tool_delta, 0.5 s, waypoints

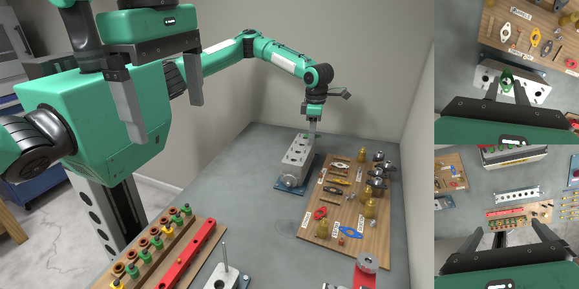R -72 117 299, 0 100 0, -49 0 -87, 110. L 304 436 785, 1 100 -1, -37 0 -93, 33. Base. Camera 592, -5 50 87, 100 9 0

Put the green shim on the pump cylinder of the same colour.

R500499500500500500500 L475442514500500526494 B500500500
